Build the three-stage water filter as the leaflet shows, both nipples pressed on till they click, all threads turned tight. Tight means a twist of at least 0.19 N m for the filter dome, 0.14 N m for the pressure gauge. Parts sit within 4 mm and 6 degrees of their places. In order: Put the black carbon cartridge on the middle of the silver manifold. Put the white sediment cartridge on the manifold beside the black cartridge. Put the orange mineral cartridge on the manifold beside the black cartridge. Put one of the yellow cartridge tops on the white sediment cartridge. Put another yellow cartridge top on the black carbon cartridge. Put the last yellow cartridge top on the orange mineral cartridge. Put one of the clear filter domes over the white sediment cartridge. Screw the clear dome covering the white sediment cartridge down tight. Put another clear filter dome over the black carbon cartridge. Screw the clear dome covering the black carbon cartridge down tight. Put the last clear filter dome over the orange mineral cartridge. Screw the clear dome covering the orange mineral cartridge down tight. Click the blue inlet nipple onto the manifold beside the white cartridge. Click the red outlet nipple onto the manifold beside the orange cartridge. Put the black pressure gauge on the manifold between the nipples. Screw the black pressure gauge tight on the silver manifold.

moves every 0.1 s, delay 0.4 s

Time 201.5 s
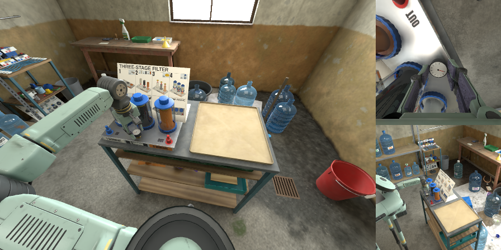C544 R437618361502599511434510425041e410566268

R500500500500508502500
R500500500499485499500
R500500500499463497500
R500500501499451496500
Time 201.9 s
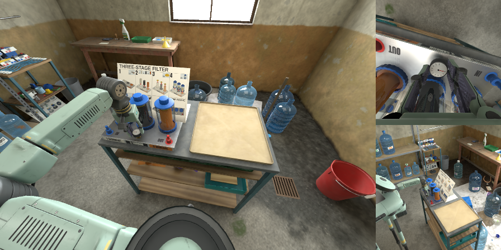C544 R437618361503599511400503498041e409568268

R500500500499444494500e500497499
R500500500499443494500
R500500500499443494500
R500500500499443494500
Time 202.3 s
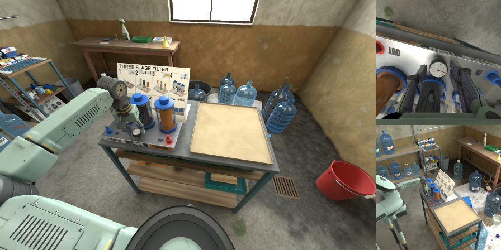C544 R437618361503599510400503495052e410567268

R500500500499443494500
R499500500499443494500
R500500500499443494500
R500500500499445494500
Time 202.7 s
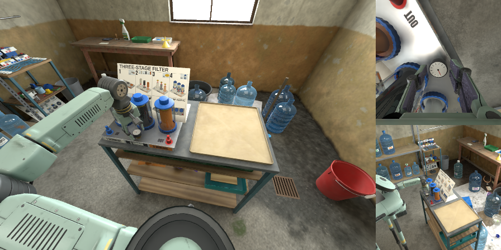C544 R437619361502599510432509427052e410566269

R500500500499456495500
R500500500500467497500
R500500500500481498500e500501500
hold
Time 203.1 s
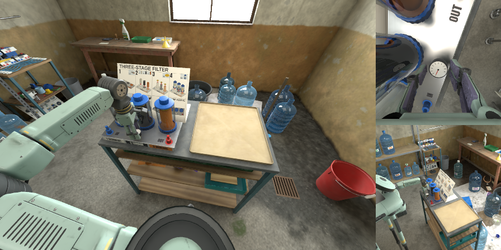C544 R437619361502599510518510402052e410563268

hold
hold
R500500500500511502486
R500500500501524503500
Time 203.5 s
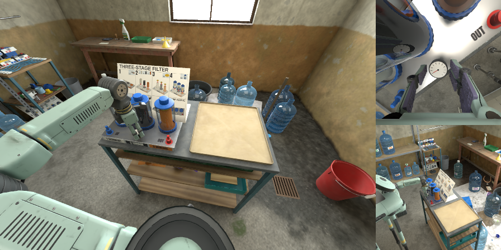C544 R437618361502599510562507422052e410561268

R500500500501539504500
R500500500501549505500
R500500500501554506500
R500500500501556506500
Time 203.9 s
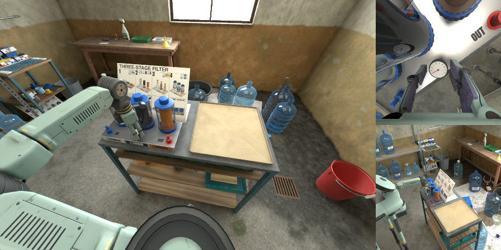C544 R437618361502599510558507419051e410562268

R499500500501557506495
R499500500502556506500
R499500500502556506500
R500500500502557506500
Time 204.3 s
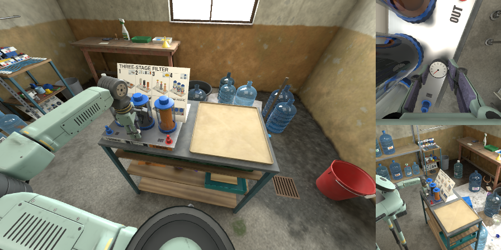C544 R437618361502599510499510401041e410564268

R500500501501557507500
R500500501501555507500
R500500501501546506500
R500501500501531504511
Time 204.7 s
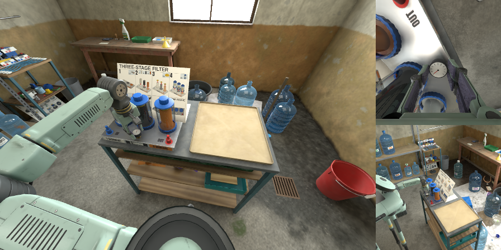C544 R437618361502599511435510425041e410566268

R500501500500508502500
R500501500499484500500
R500500500499463497500
R500500500499451495500
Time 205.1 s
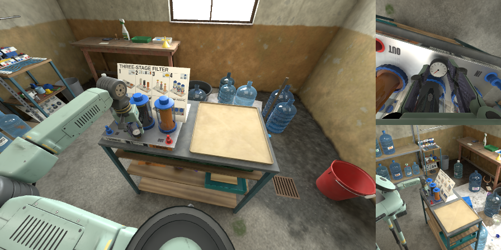C544 R437618361503599511400503498041e410568268

R500500500499446494500
R500500500499444494500
R500500500499443494500e500497499
R500500500499443494500
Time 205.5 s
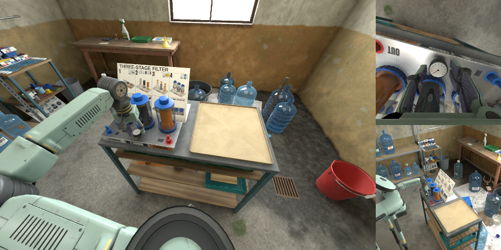C544 R437619361502599511401504485052e410568269

R500500500499444494500
R500500500499443494500
R500499500499443494500
R500500500499445494500
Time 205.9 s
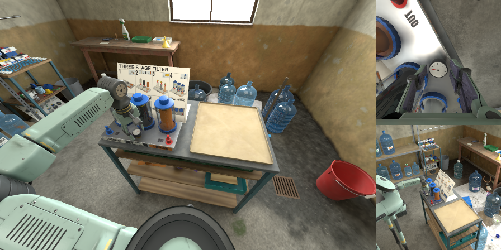C544 R437619361502599511441510420052e410566268

R500500500499454495500
R500500500499468497486
R500500500500492499500
R500500500501516502500
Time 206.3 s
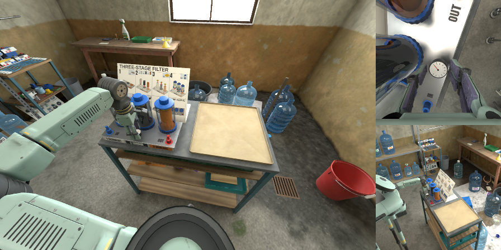C544 R437619361502599511516510402052e410564268

R500500500501537504500
R500500500501550505500
R500500500501555506500
R500500500502556506495
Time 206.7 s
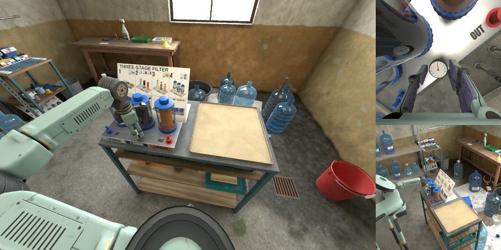C544 R437619361502599510557507418045e410562268

R500500500502556506500
R500500500502557506500
R500500500502557506500
R500500500501557506500
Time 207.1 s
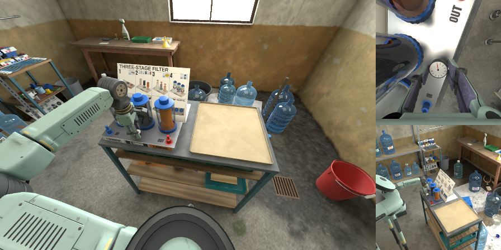C544 R437619361502599510498510401041e410564268

R500500500501556507500
R500500500501555507500
R500500500501546506500
R500500501500531504511
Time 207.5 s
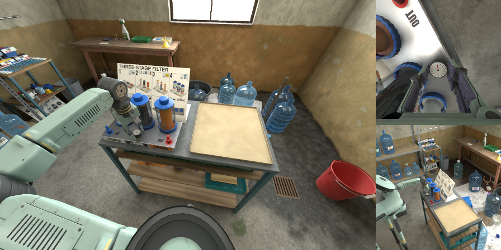C544 R437619361502599511427509432041e410567268

R500500501500507502500
R500500500500484500500e500500500
R500500499499464497500
R500500500499450495500
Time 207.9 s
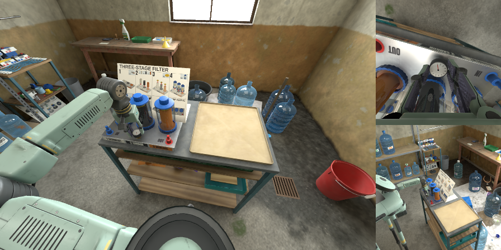C544 R437619361503599511400504492041e409568268

R500500500499444494500
R500500500499443494500
R500500500499444494500
R500500500499443494500
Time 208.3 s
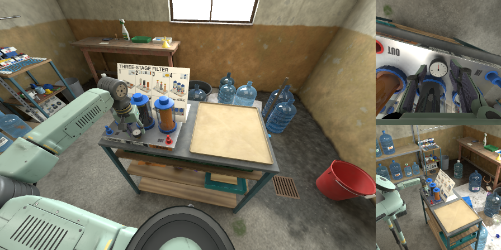C544 R437619361502599511400503494052e410568268

R500500500499443494500
R500500500499444494500
R500500500499444494500
R500500500499445494500
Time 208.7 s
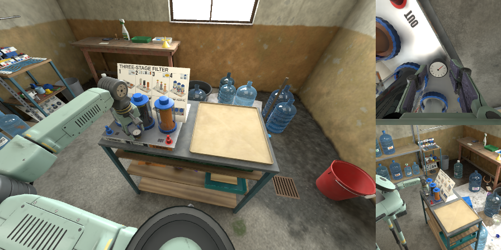C544 R437619361502599511440510420052e410566268

R499500500499454495500
R499500500500468496486
R500500500500492499500
R500500500500516502500
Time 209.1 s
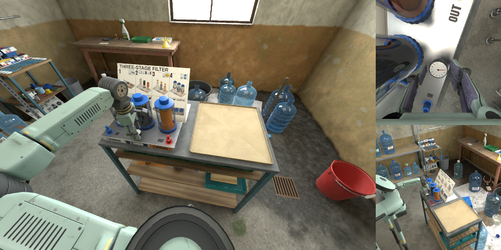C544 R437619361502599510516510402052e410563268

R500500500501537504500
R500500500501550505500
R500500500501556506500
R500500500502557506495
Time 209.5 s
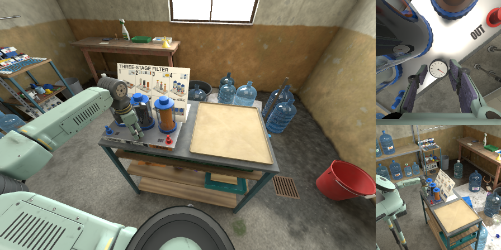C544 R437619361502599510558507419046e410562268

R500500500502557506500
R500500500502557506500
R500500500502556506500
R500500500502557506500
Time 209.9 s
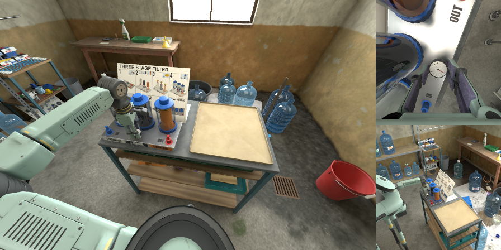C544 R437619361502600510499510400041e410564268

R500500500501556506500
R500501500501554507500
R500501500500545506500
R500501500500534505500e500505502
